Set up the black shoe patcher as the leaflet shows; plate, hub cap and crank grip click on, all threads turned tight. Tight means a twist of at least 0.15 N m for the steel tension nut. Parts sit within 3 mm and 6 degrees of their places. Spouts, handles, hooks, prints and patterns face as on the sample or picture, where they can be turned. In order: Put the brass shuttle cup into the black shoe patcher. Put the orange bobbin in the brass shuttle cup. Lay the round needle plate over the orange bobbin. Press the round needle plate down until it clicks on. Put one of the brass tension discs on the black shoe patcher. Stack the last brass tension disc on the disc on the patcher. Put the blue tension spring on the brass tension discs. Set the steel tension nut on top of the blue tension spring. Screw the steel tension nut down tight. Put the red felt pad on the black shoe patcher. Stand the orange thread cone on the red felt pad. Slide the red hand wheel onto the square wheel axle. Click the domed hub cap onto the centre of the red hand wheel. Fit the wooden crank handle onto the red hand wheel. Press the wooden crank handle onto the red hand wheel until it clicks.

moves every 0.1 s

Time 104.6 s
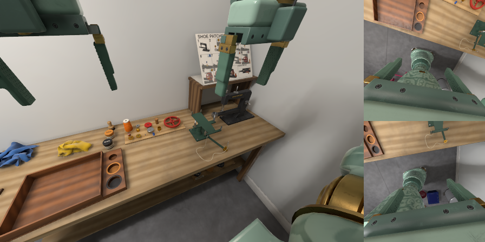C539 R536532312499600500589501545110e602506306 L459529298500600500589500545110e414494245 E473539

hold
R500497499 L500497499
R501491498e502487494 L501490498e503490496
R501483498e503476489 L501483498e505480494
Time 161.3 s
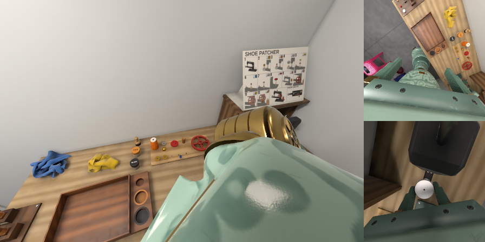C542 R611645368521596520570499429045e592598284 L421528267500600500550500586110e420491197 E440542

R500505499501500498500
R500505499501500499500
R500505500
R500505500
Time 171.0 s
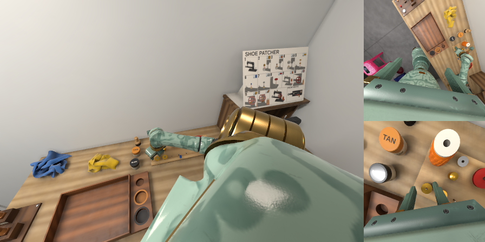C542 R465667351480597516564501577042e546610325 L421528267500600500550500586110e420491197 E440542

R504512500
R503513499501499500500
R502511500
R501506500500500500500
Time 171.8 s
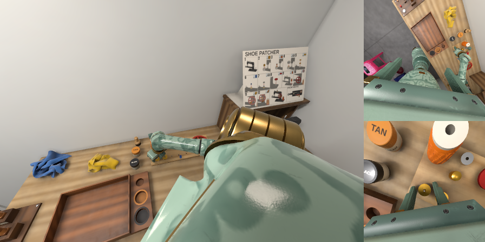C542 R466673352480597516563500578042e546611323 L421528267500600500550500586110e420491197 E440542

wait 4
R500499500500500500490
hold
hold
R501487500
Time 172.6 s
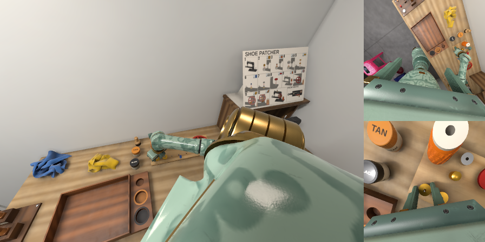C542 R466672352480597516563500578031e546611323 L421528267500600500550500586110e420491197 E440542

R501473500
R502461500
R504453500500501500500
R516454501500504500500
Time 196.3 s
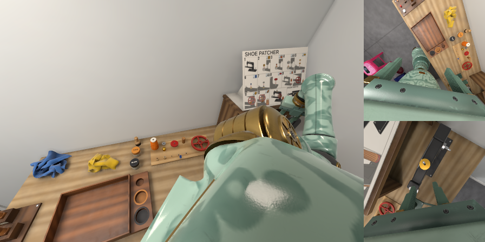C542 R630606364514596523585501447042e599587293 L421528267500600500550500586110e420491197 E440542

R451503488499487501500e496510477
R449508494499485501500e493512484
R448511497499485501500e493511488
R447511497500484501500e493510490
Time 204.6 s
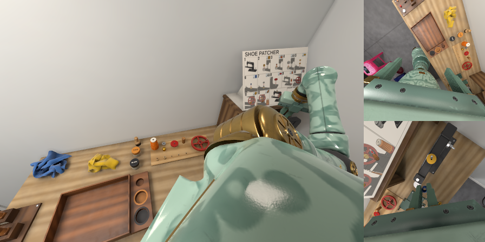C542 R629600365512597523586501449013e602583291 L420529267500600500550500586110e420491197 E440542

R546498519500509499500e496494537
R538503527500506498500e492495543
R525506525500503498500e493494534
R515505518
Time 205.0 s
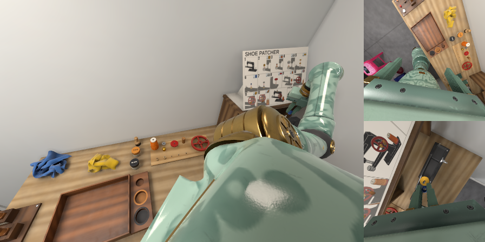C543 R643601374514597521582501442013e600579306 L421529267500600500550500586110e420491196 E440542

R507503509
hold
hold
hold
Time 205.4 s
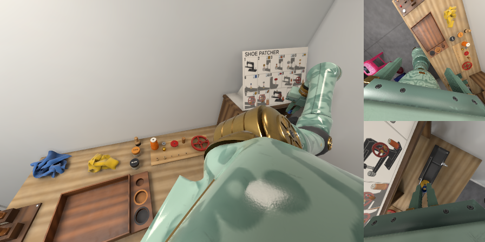C542 R644601376515597522582500442013e600578309 L420529267500600500550500586110e420491197 E440542

hold
R500500500
hold
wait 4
R499505500
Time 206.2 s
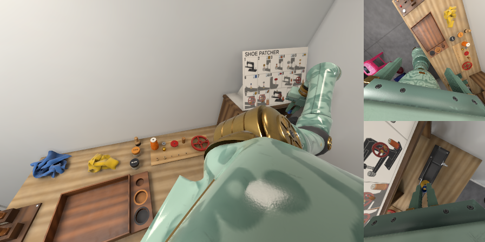C542 R644602376515597521582500442013e600578309 L421529267500600500550500586110e420491197 E440542

R498510501
R499510501
R500509500
R500511500
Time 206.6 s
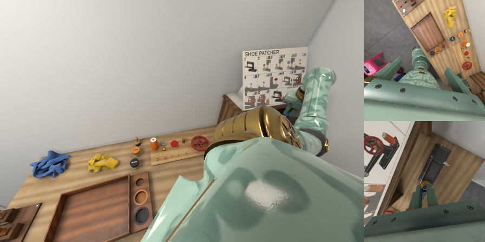C542 R644607377515597521582500442013e599580308 L421529267500600500550500586110e420491197 E440542

R500513500
R500513499
R500513499
R500510500
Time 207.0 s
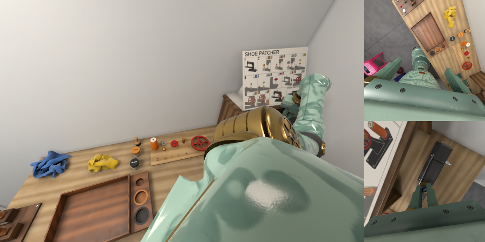C542 R644613377515597521582500442013e598582307 L420529267500600500550500586110e420491197 E440542

R500507500
hold
hold
hold
R500501500499500500511
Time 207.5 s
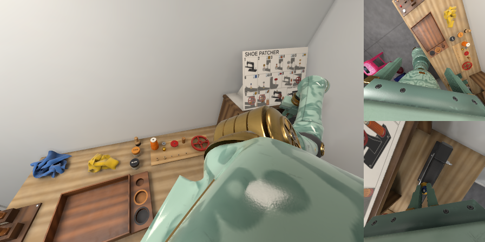C542 R644614377515597521582500442013e598583307 L421529267500600500550500586110e420491197 E440542

hold
hold
hold
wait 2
R496489494500500500512
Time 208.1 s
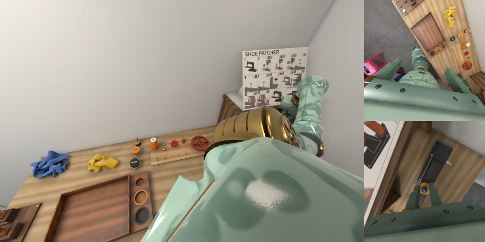C542 R644614377515597521582500442024e598583307 L421529267500600500550500586110e420491197 E440542

R490480486
R481478475
R471480468500500501500
R460490474499500502500
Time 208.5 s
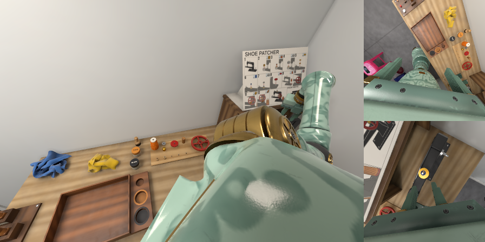C542 R636605367515596521582500442036e599586298 L421529267500600500550500586110e420491197 E440542

R452501486498501502500
R448509496497501502500e501503484
R447513502497500503500e499503493
R447515505497500503500e500501498
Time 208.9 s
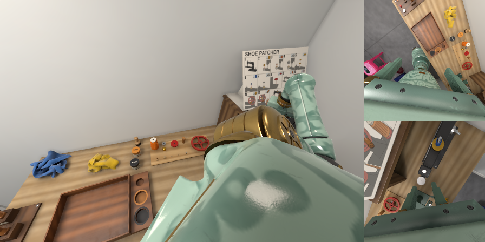C542 R614608364514597519581499442036e599588290 L421528267500600500550500586110e420491197 E440542

R447515505497501503500e500499502
R447515505e500498506
R447514505498500502500e499499510
R447514505498500503500e498499515
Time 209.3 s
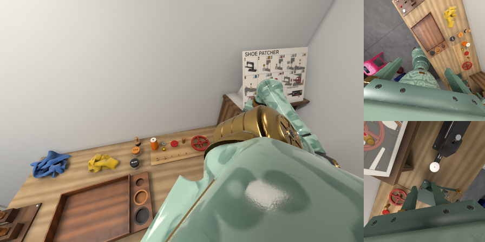C542 R591615367512598515581499441036e599588292 L420529267500600500550500586110e420491197 E440542

R446514505498501503500e497499518
R446515505498501503500e495499522
R447514505498500502500e493499526
R447514505498500502500e491500528
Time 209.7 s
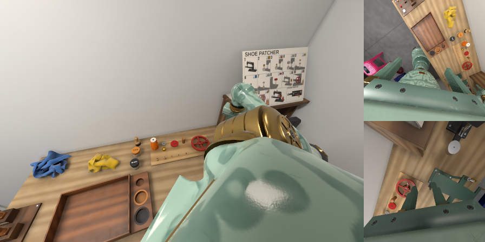C542 R568621369510599512580500440036e597587302 L421529267500600500550500586110e420491197 E440542

R447514505498501503500e489499530
R447514505498501503500e486500532
R447514505498500502500e482500534
R447514505498500502500e479500534
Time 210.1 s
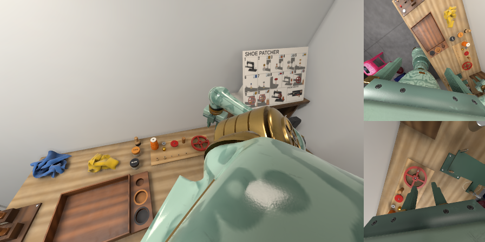C542 R545628371508599509579499439036e591587316 L421528267500600500550500586110e420491197 E440542

R446514505498501503500e476499534
R446514505498501503500e473499534
R446514505498500503500e469499533
R446513505498500503500e466501530
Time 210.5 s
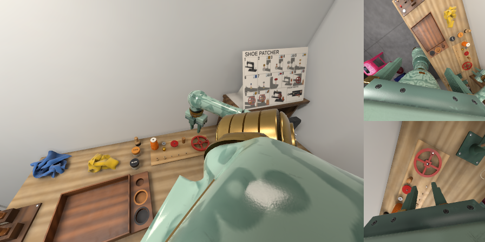C542 R521634374505600506579499438036e579586331 L421529267500600500550500586110e420491197 E440542

R447513505498500503500e462504526
R447513505498501503500e458510520
R446514505498501503500e453516514
R446514505e449520507
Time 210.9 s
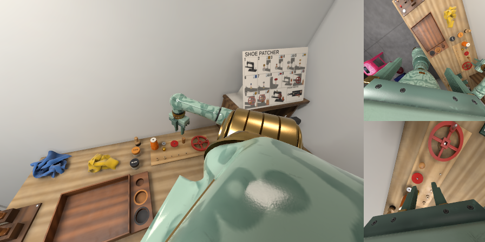C542 R499641376503600502578499437036e561589341 L421529267500600500550500586110e420491197 E440542

R446515505499500502500e447521502
R449521504498500503500e448520497
R456528503e453518492
R469537502500500502500
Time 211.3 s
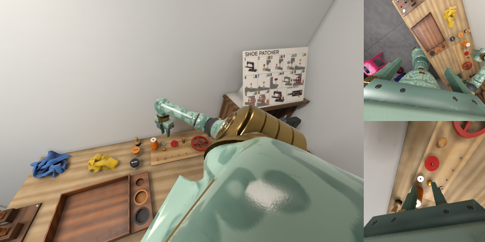C542 R480649378501600500578499437036e538598340 L421529267500600500550500586110e420491197 E440542

R482543500
R492536500
R498524500
R500512499
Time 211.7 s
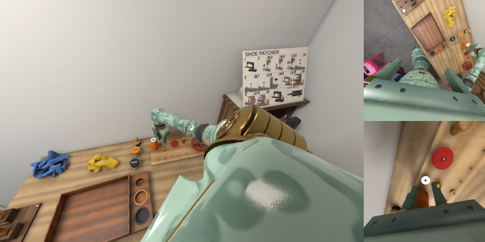C542 R473666379500600499578500437036e531602336 L421529267500600500550500586110e420491197 E440542

R500504499
hold
hold
hold
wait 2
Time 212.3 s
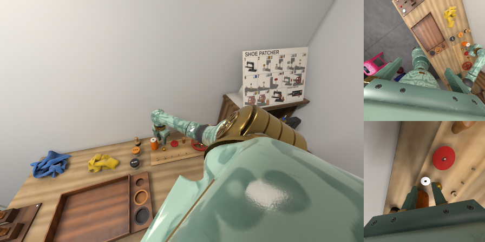C542 R473667378500600500578500437036e530602336 L420529267500600500550500586110e420491197 E440542

R504507501
R507515502500501500500
R506517501
R502514500
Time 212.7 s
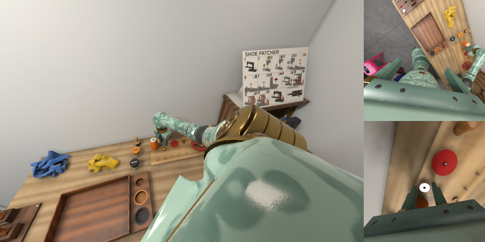C542 R475673379500600500577500436036e530603335 L420529267500600500550500586110e420491197 E440542

R500508499
hold
hold
hold
R500500500500500500485
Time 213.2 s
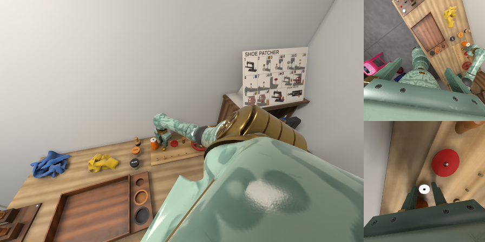C542 R475674379500600500577500436036e530603335 L420529267500600500550500586110e420491197 E440542

hold
R500499500
hold
R500499500500500500494
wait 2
R501487500
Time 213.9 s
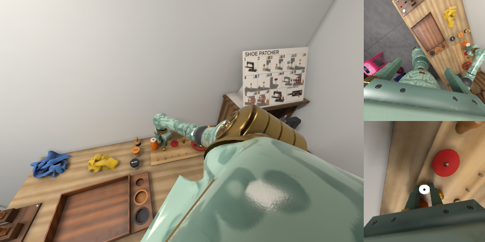C542 R475674379500600500577500436025e529603335 L420529267500600500550500586110e420491197 E440542

R501474500
R501462500
R499453498500499500500
R495451492501495500500
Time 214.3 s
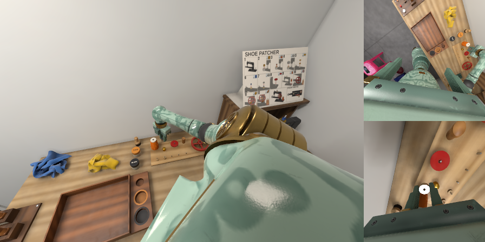C542 R474658379499600500577501437025e534601337 L420529267500600500550500586110e420491197 E440542

R491455485502490500500
R487466479503486500500
R485477475504483501500
R484484474505482501500
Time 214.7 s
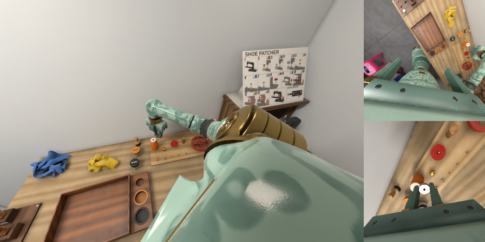C542 R470644372499600505587504450025e536598340 L420529267500600500550500586110e420491197 E440542

R483487474505483501500
R482487474505483501500
R483487474505483501500
R484488474504483501500e490505496
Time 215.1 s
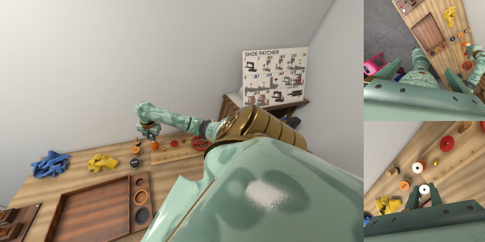C542 R461638359494599513597508479025e534599339 L420529267500600500550500586110e420491197 E440542

R484488474504483501500
R483487474505483501500
R483487474505482501500
R483488474505482501500
